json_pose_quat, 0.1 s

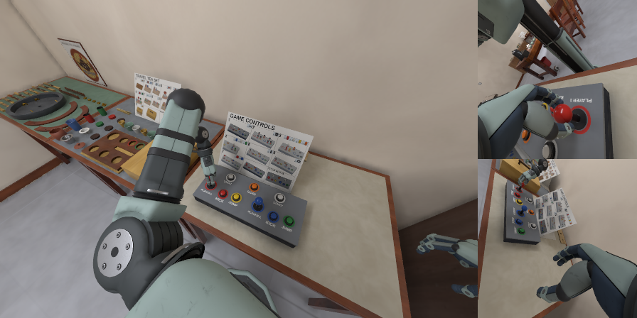R 392 -257 1133, 0 1 -100, 65 76 0, 53, tips 13 6 105, 20 72 105, 5 72 105, -8 34 55. L 363 392 916, 0 0 -100, 53 85 0, 35, tips 12 -15 104, 20 -63 105, 5 -62 105, -9 -37 47. Base. Head 36 49. Camera 117 46 1520, 53 39 -76, 59 -81 0
{"right": {"position": [0.392, -0.257, 1.133], "rotation": [0.001, -0.343, -0.939, -0.002], "gripper": 0.053, "thumb": [0.013, 0.006, 0.105], "index": [0.020, 0.072, 0.105], "middle": [0.005, 0.072, 0.105], "ring": [-0.008, 0.034, 0.055]}, "left": {"position": [0.363, 0.392, 0.916], "rotation": [0.003, -0.276, -0.961, -0.001], "gripper": 0.035, "thumb": [0.012, -0.015, 0.104], "index": [0.020, -0.063, 0.105], "middle": [0.005, -0.062, 0.105], "ring": [-0.009, -0.037, 0.047]}, "base": [0.000, 0.000, 0.000], "head": [0.630, 0.858]}

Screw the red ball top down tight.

{"left": {"rotation": [0.004, -0.035, -0.999, 0.000], "gripper": 0.038, "thumb": [0.012, -0.013, 0.104], "index": [0.020, -0.064, 0.105], "middle": [0.005, -0.064, 0.105]}}
